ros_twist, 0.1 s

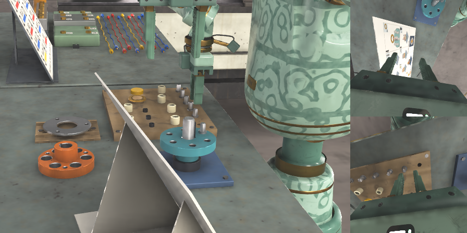R 260 -83 58, 0 1 -100, -3 100 1, 26. L 411 384 303, -1 -9 -100, -100 -1 1, 59. Base. Camera 565 1196 515, -18 -91 -36, -98 18 4

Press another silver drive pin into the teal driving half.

right_twist: {linear: {x: -0.004, y: -0.023, z: -0.013}, angular: {x: 0.00, y: 0.00, z: 0.00}}
right_gripper: {position: 0.026}
left_twist: {linear: {x: 0.000, y: 0.000, z: 0.000}, angular: {x: 0.00, y: 0.00, z: 0.00}}
left_gripper: {position: 0.059}
cmd_vel: {linear: {x: 0.000, y: 0.000}, angular: {z: 0.00}}
